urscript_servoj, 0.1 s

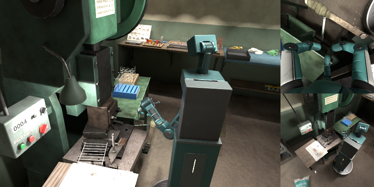R joints -62 16 120 -52 -96 -130, 385 303 832, 36 9 -93, -92 19 -34, 33, tips 0 -27 137, 20 11 137, -21 12 137. Torso joints 545. Base. Camera -989 247 1754, 88 7 -47, 9 -100 3
servoj([-1.0815, 0.2735, 2.0929, -0.9144, -1.6690, -2.2728])
rq_move(198)
set_thumb([0.000, -0.027, 0.137])
set_index([0.020, 0.011, 0.137])
set_middle([-0.021, 0.012, 0.137])
set_torso([0.545])
set_base([0.000, 0.000, 0.0000])

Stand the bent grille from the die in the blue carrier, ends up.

servoj([-1.2444, 0.3188, 2.2202, -0.9771, -1.7748, -2.4107])
rq_move(214)
set_thumb([0.000, -0.023, 0.137])
set_index([0.016, 0.009, 0.137])
set_middle([-0.016, 0.009, 0.137])
set_base([0.000, 0.000, -0.0002])
